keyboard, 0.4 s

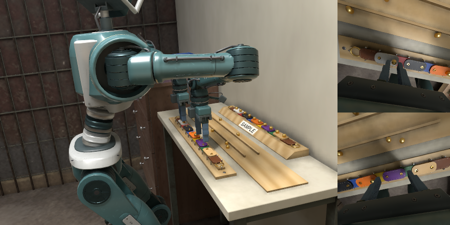R 89 425 1058, 1 100 0, 22 -1 -98, 72. L 27 429 1292, 1 100 -1, 23 -2 -97, 20. Base. Camera 1283, -3 29 96, 100 9 0

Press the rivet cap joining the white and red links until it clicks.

R> a1 r5 s1 q1 x50 L> d2 r1
